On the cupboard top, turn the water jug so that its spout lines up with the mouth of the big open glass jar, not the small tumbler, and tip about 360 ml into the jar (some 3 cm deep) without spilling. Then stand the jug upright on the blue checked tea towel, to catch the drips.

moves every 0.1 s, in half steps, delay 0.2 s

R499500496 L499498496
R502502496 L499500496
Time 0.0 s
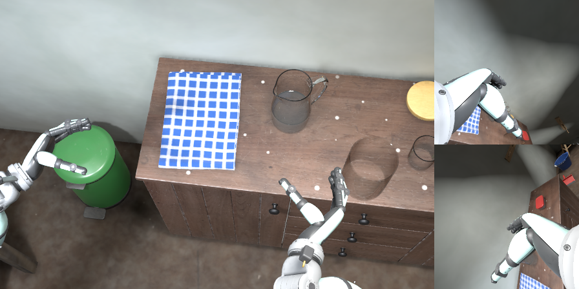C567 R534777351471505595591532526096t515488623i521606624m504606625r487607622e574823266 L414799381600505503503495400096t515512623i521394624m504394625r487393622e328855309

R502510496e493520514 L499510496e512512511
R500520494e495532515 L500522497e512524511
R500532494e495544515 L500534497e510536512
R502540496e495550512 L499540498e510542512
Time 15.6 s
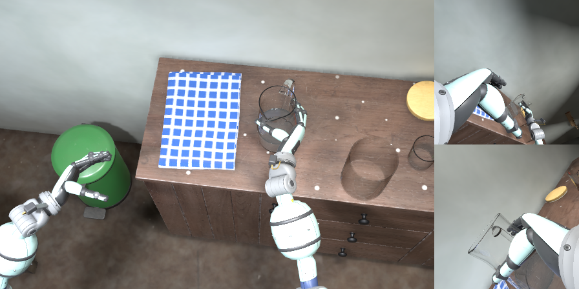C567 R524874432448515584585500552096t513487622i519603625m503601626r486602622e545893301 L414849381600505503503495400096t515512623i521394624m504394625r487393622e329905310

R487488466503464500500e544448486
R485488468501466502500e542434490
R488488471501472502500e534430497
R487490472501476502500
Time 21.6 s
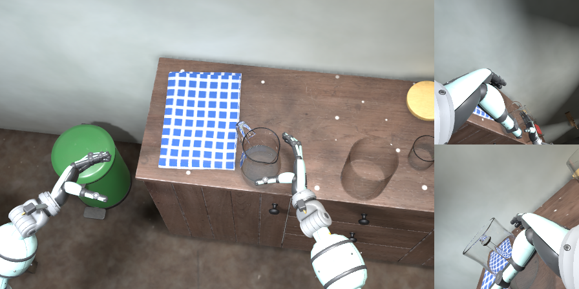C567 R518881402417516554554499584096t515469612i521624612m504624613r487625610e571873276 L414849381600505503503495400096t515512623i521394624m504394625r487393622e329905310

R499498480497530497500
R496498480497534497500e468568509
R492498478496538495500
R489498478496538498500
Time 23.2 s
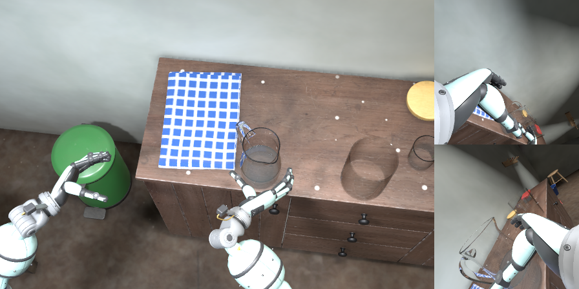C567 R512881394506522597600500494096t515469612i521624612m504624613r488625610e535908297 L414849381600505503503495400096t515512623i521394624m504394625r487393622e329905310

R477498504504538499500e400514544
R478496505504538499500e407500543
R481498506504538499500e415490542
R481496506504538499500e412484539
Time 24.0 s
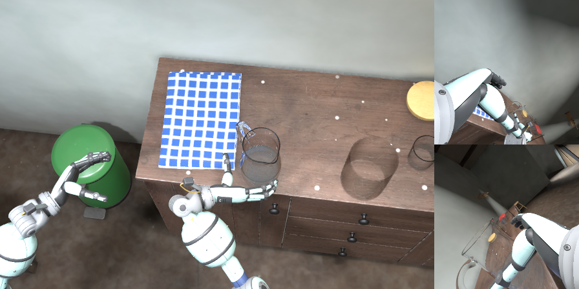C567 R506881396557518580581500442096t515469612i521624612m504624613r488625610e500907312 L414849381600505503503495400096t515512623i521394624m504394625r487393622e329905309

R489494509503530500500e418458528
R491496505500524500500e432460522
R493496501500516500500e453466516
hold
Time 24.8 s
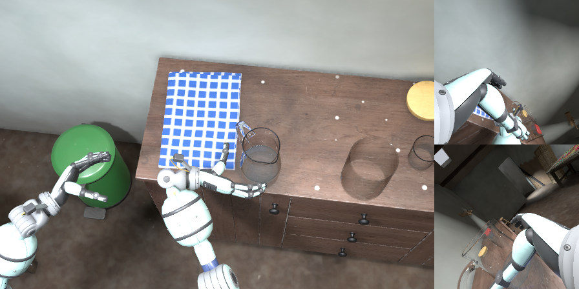C567 R504881398576517563564500423096t515469612i521624612m504624613r488625610e482899318 L414849381600505503503495400096t515512623i521394624m504394625r487393622e329905310

R503502497
hold
hold
R502498496
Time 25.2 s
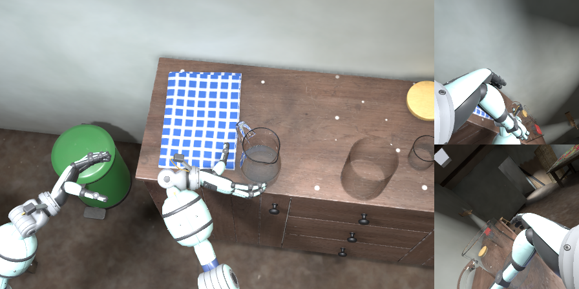C567 R504881399576517563564500423096t515469612i521624612m504624613r488625610e482900318 L414849381600505503503495400096t515512623i521394624m504394625r487393622e329905310

hold
hold
R506500498
R514502498
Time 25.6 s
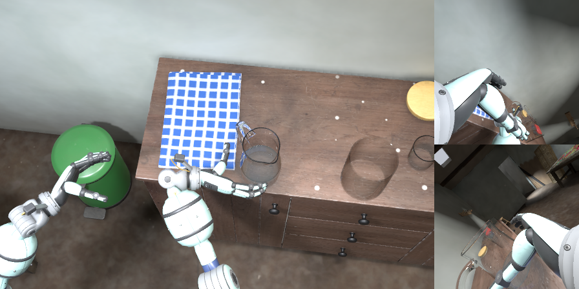C567 R504882399576517563564500423096t515469612i521624612m504624613r488625610e483900318 L414849381600505503503495400096t515512623i521394624m504394625r487393622e329905310

R524504506500498500500e518484511
R530502514e526474518
R535498520e524464522
R532496522e517460523
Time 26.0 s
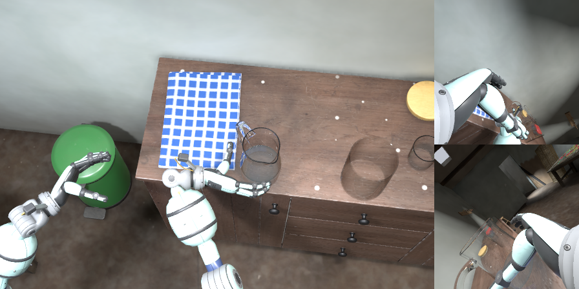C567 R507883400575517564565500424096t515469612i521624612m504624613r488625610e485900318 L414849381600505503503495400096t515512623i521394624m504394625r487393622e329905310

R526496518e511462522
R520496511e506468519
R512496505
hold
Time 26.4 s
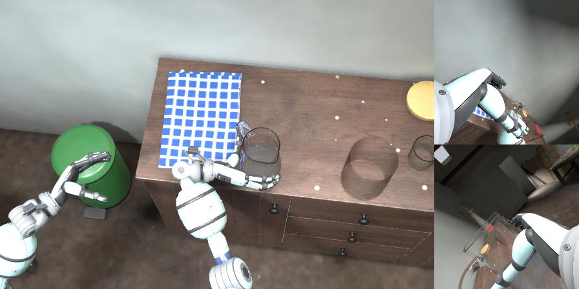C567 R513883406575517563564500423096t515469612i521624612m504624613r488625610e491894322 L414849381600505503503495400096t515512623i521394624m504394625r487393622e329905310

hold
Rt500499500
Rt500503502i500496503m500496503r500496503
Rt500504503i500495504m500495504r500495504
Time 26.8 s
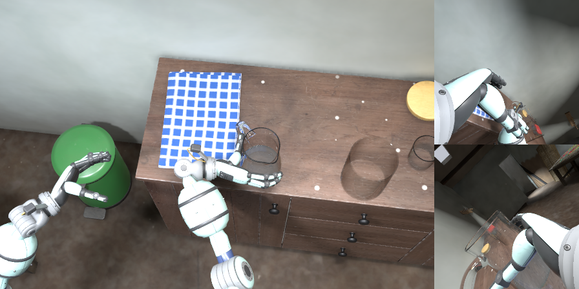C567 R514883406575517564565500424096t515469612i521624612m504624613r488625610e492894322 L414849381600505503503495400096t515512623i521394624m504394625r487393622e329905310

Rt500504503
Rt500503502i500495504m500495504r500496503
Rt500502501i500495503m500495503r500495503
Rt500502501i500494504m500495504r500495503
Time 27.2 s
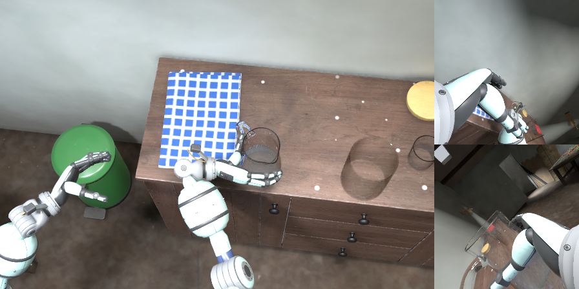C567 R514883406575517564565500424096t515474615i521618616m504619618r488620614e492894322 L414849381600505503503495400096t515512623i521394624m504394625r487393622e329905310

Rt500503501i500494503m500495503r500496503
Rt500504502i500495503m500495503r500496503
Rt500504502i500495503m500495503r500496503
Rt500504503m500495503r500495503
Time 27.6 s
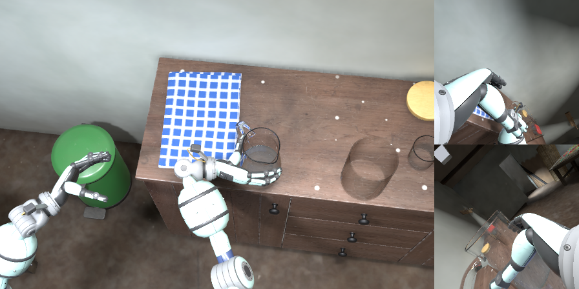C567 R514883406575517564565500424096t515477617i521611621m504612622r488614617e492894322 L414849381600505503503495400096t515512623i521394624m504394625r487393622e329905310

Rt500503502i500495502m500495502r500495503
Rt500503502i500495502m500495501r500495502
Rt500504502i500496502m500495501r500495501
Rt500505503r500495501
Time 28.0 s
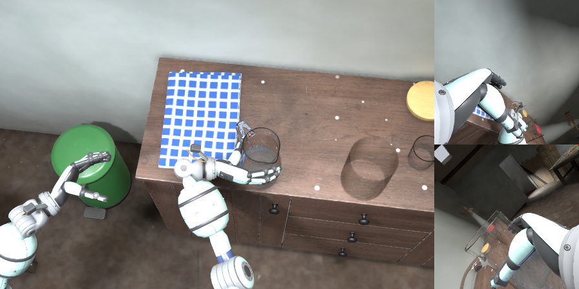C567 R514883406575517564565500424096t515482620i521606624m504606625r488608621e492894322 L414849381600505503503495400096t515512623i521394624m504394625r487393622e329905310

Rt500505503i500502499m500494500r500495500
Rt500501500r500494500
Rt500502500m500495500r499500500
Rt501518505i500491503m500499500r500498501
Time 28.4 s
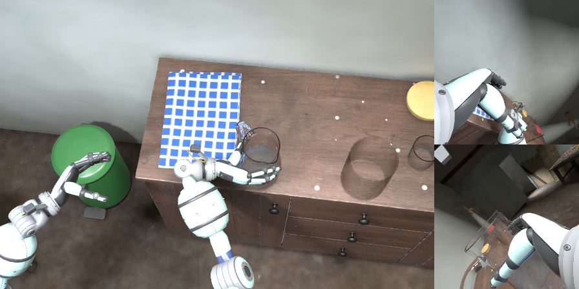C567 R514883406575517564565500424096t514479619i521609623m504602625r488603621e492894322 L414849381600505503503495400096t515512623i521394624m504394625r487393622e329905310

Rt502535510i500485505m500496501r500497501
Rt502547510i500478506m500491501r500495501
Rt502546509i499477506m500489501
R505496496500502500500t501540505i499477505m500487500r500493502
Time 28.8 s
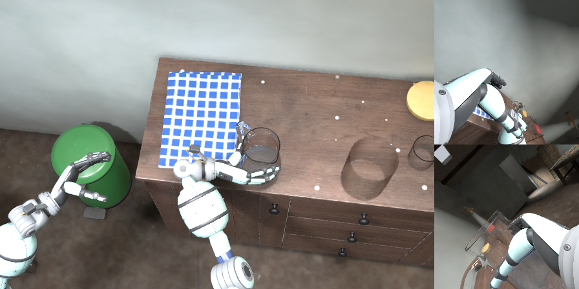C567 R513883406575517564565500424096t515484621i521608623m504602625r488604621e492894322 L414849381600505503503495400096t515512623i521394624m504394625r487393622e329905310

Rt500537504i499477505r500492502
Rm500487500
hold
hold
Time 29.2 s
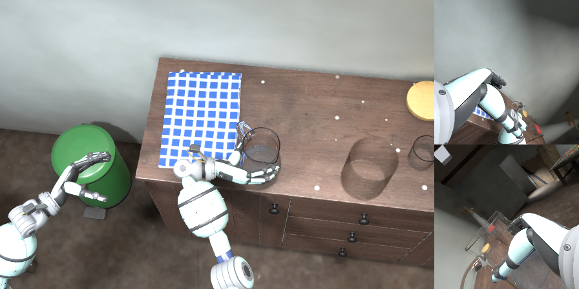C567 R514883406575517564565500424096t515487622i520604625m504601625r487604622e492894322 L414849381600505503503495400096t515512623i521394624m504394625r487393622e329905310

hold
hold
hold
R505494496
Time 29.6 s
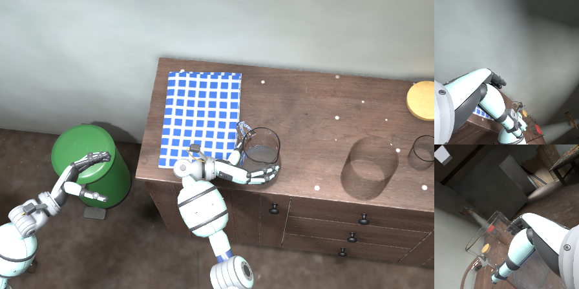C567 R514883406575517563564500424096t515487622i520604624m504601625r487604622e491893322 L414849381600505503503495400096t515512623i521394624m504394625r487393622e329905310

R506480495e499476511
R509462492500498500500e508474512
R515436484502490499500t500536504i501481504r501493501e526486506
R518420474503480500500t505536505m502486501r502491502e536506496
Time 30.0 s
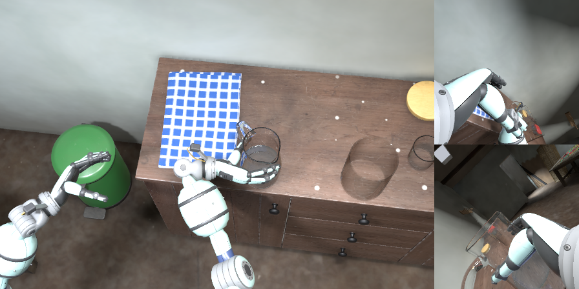C567 R515881406575518564565500424096t511487622i519604624m503602625r487604622e494892322 L414849381600505503503495400096t515512623i521394624m504394625r487393622e329905310

R524426469503472500500t509535505
R525438468500468500500
R526452469500468500500
R526460472502468499500t509536505i500482504m501486501r501491502
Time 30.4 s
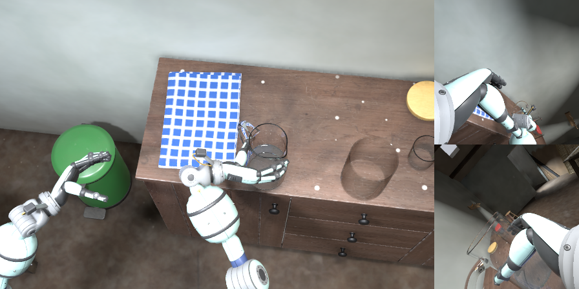C567 R519868402562518577578500437096t510487622i520604625m503602625r487605622e505898318 L414849381600505503503495400096t515512623i521394624m504394625r487393622e329905310

R526466472502466499500
R526468472501466502500
R529470472504466505500
R529472472504468507500t509535504r500492502e549514468
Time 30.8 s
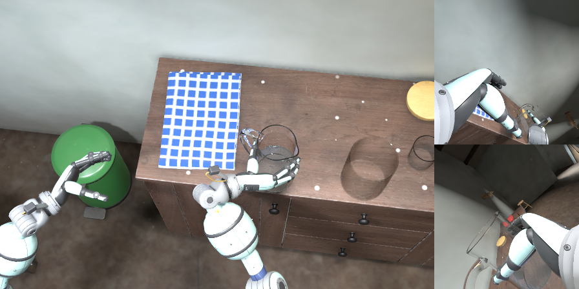C567 R524862398541518589591500458096t512487622i520605624m503602626r487604622e517903311 L414849381600505503503495400096t515512623i521394624m504394625r487393622e329905310

R529474472503468510500e546512468
R529474475506470513500e542510469
R530476477506470516500e538508470
R531478478504470517500e536506472
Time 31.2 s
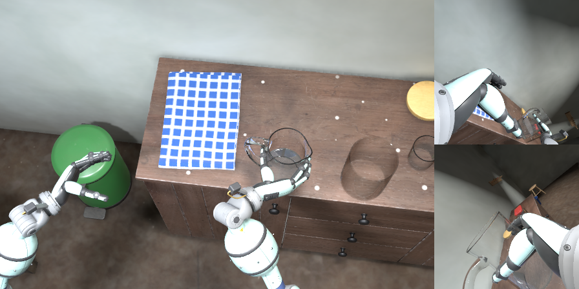C567 R530859394518517597598508481096t513488623i520605624m503602626r486605622e528906304 L414849381600505503503495400096t515512623i521394624m504394625r487393622e329905310

R531480478504470517500
R531480478503472519500
R533480480501474520500
R534480481500474521500
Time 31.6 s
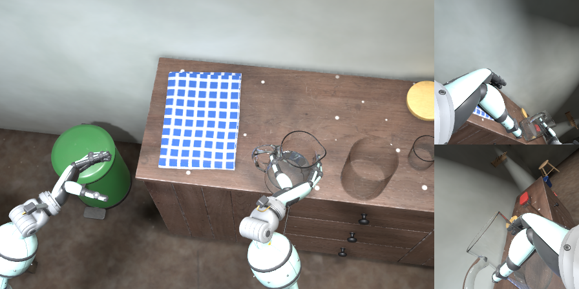C567 R536856391494515599598520503096t513489623i520606624m503603626r486605622e535908297 L414849381600505503503495400096t515512623i521394624m504394625r487393622e329905309

R534484484500474524500e524494485
R534484484500476524500t508532504m501484500r501490502e522492489
R535486486498478525500e517490496
R536486487495478528500e514486501
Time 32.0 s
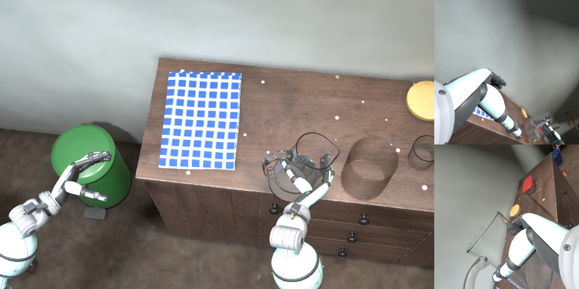C567 R542854389474512596592535521096t513489623i520606624m503603626r487605622e541907292 L414849381600505503503495400096t515512623i521394624m504394625r487393622e329905309

R535486488494480529500e512482508
R535488491495482531500e508482512
R533492493493486532500
R534492494490488535500
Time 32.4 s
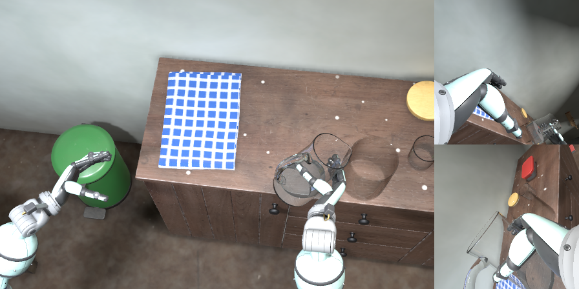C567 R549853388458508590579552532096t512489623i521606624m503603625r487606622e545905291 L414849381600505503503495400096t515512623i521394624m504394625r487393622e329905310

R533494495487492535500t511532505i498480505
R531496497489494536500
R529496496490498535500t512532505i498479505
R526498499491498532500
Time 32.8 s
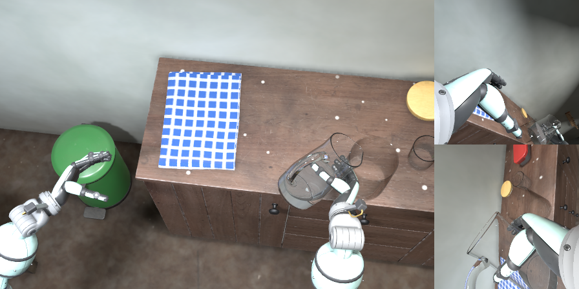C567 R557853388450503587563571533096t511487622i521607624m503603625r487605622e546901294 L414849381600505503503495400096t515512623i521394624m504394625r487393622e329905310

R518498500491500526500t514533505i498479505m501485501r500490502
R510498499491500521500
R503494497
R500492494497500508500
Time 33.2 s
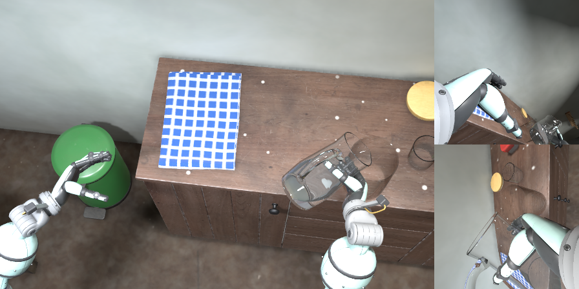C567 R561854388449500586550582530096t512488622i521607624m503602626r487605622e546899296 L414849381600505503503495400096t515512623i521394624m504394625r487393622e329905310

hold
R499492496t514532505i497479505
R497492497498502507500
R497492497496504514500
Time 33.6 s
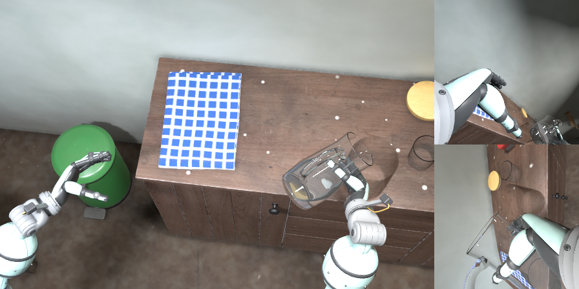C567 R561855388449499586548583529096t512487622i521607624m503602626r487605622e546898296 L414849381600505503503495400096t515512623i521394624m504394625r487393622e329905310

R497490500495504522500
R498490501494504529500
R500488503492506533500
R501490502493506532500
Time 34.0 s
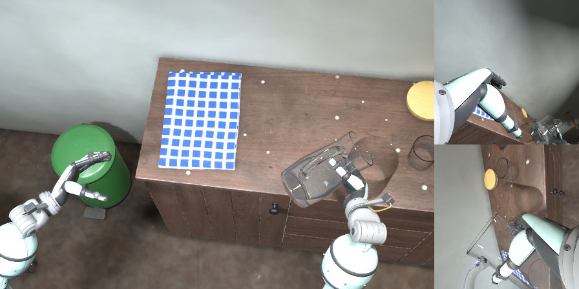C567 R562854390452496587540588526096t513487622i520607624m503602626r487605622e544898298 L414849381600505503503495400096t515512623i521394624m504394625r487393622e329905310

R501490502495506528500
R500490500494504524500
R500488497494502518500
R500488494495500515500
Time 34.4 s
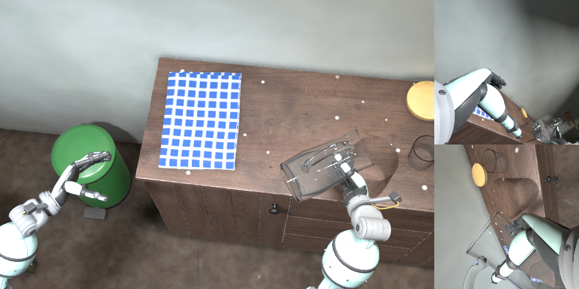C567 R563854391457491590525595521096t514487622i520607624m503602626r487605622e543896301 L414849381600505503503495400096t515512623i521394624m504394625r487393622e329905310

R502488496496500514500
R502490496496500514500t511531505r500490502
R499490496498500513500
R499490496498500513500
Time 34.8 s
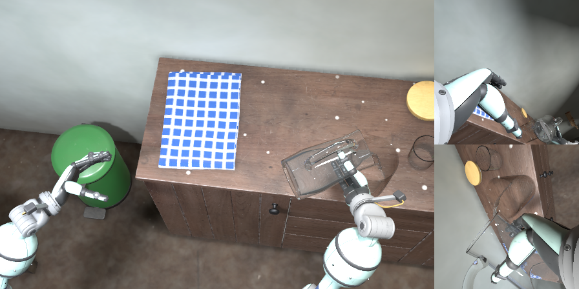C567 R563853391457490590518596519096t515487623i520607624m503602626r487604622e543894302 L414849381600505503503495400096t515512623i521394624m504394625r487393622e329905310

R500490497496500511500
R502490496495500512500
R502488496495500512500
R502488496498500513500t509531505i497478505
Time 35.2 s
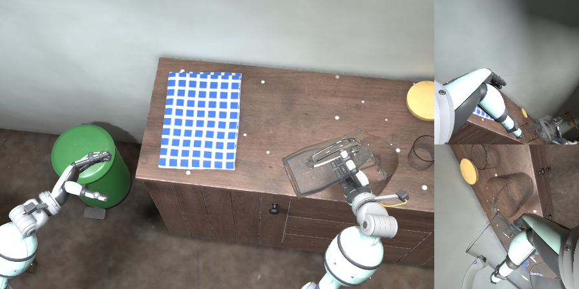C567 R564853391458489590513598518096t516487622i520607624m503602626r487604622e542893303 L414849381600505503503495400096t515512623i521394624m504394625r487393622e329905310

R500490497498500513500
R500490497496500511500
R500488494496500511500t507530505m502485501
R500486494496500511500
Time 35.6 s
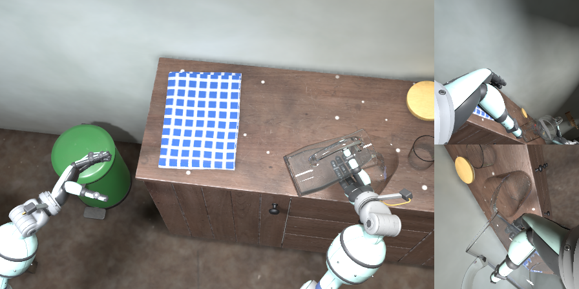C567 R565853392458488590508598516096t516487623i520606624m503602626r487604622e542892304 L414849381600505503503495400096t515512623i521394624m504394625r487393622e329905310

R502486496498500513500
R500486497496500511500t500542504i500476505m501486499r501495501
R500490497496500511500
hold
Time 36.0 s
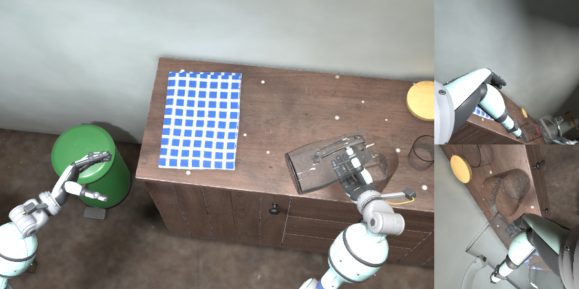C567 R565851392459488590503599515096t515487623i520606624m503602626r487604622e543890305 L414849381600505503503495400096t515512623i521394624m504394625r487393622e329905310

hold
Rt507540505r500497501
hold
hold
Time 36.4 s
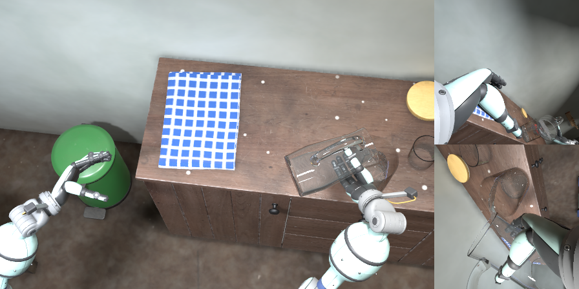C567 R566851392459487590501599514096t507489622i523607624m504604625r488608620e543890305 L414849381600505503503495400096t515512623i521394624m504394625r487393622e329905310

Rt510539505m500482501r499494502
R498492494
hold
hold
